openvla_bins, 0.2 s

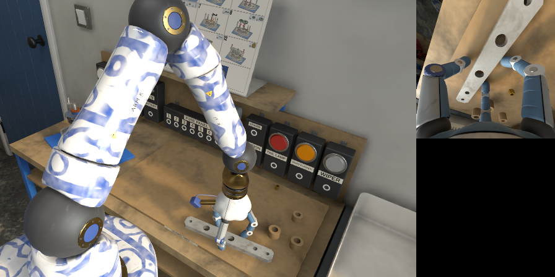R 52 249 837, -6 83 55, 44 -47 76, 63, tips 0 -39 147, 34 20 146, -34 20 146. Base. Camera 685, 7 -83 -55

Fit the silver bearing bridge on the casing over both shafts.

128 128 128 128 128 128 107 128 130 128 126 127 128 130 127 129 128 128 128
